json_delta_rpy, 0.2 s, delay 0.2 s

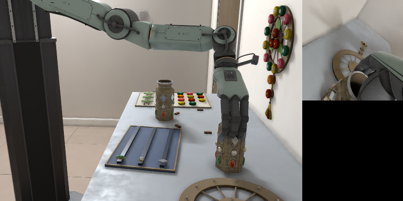R 743 409 133, 0 0 -100, 82 -57 0, 86, tips 19 4 149, 27 109 150, 5 109 150, -16 109 146. Camera 1261 -188 431, -82 50 -29, 52 85 1

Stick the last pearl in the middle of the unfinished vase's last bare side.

{"arm": {"position": {"x": -0.1, "y": -0.9, "z": 25.5}, "grip": 0.86, "thumb": {"thumb_x": 0.0, "thumb_y": -1.2, "thumb_z": 0.0}, "index": {"index_x": 0.0, "index_y": 1.0, "index_z": 0.2}, "middle": {"middle_x": 0.0, "middle_y": 1.4, "middle_z": 0.0}, "ring": {"ring_x": 0.0, "ring_y": 1.5, "ring_z": 0.0}}}
